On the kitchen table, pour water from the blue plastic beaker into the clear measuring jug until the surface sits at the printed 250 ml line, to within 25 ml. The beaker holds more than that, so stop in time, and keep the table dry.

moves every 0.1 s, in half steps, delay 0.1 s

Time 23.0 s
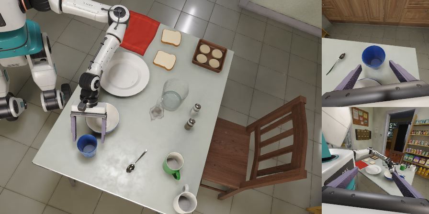C563 R360678376589530534533508406128e272728357 L466767338500581441400500501104e488701449

L501422528
L500444517
L497466510
L500484504
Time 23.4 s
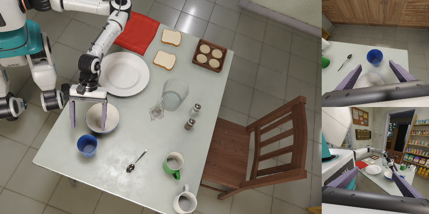C563 R360678376589530534533508406128e272728357 L466750344499581441400500501104e489697456

hold
hold
hold
hold
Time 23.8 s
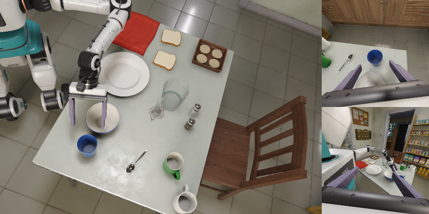C563 R360678376589530534533508406128e272728357 L466748345499581441400500501104e489697456

hold
hold
hold
hold
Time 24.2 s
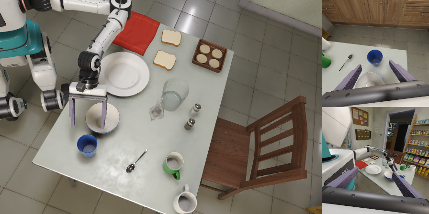C563 R360678376589530534533508406128e272728357 L466748345499581441400500501104e489697456

hold
hold
hold
hold
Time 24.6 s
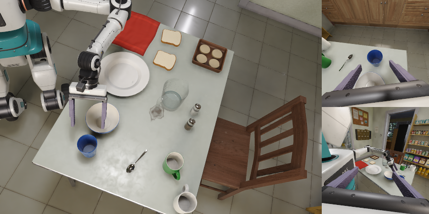C563 R360678376589530534533508406128e272728357 L466748345499581441400500501104e489697456

hold
hold
hold
hold
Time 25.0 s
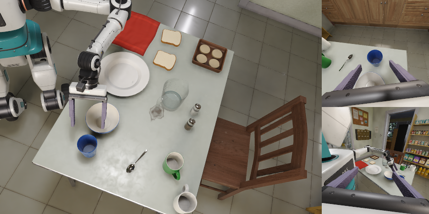C563 R360678376589530534533508406128e272728357 L466748345499581441400500501104e489697456

hold
hold
hold
hold
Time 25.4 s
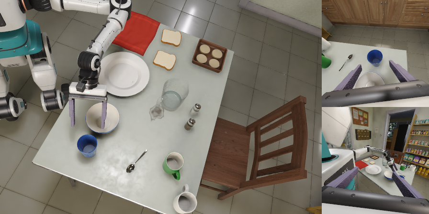C563 R360678376589530534533508406128e272728357 L466748345499581441400500501104e489697456

done
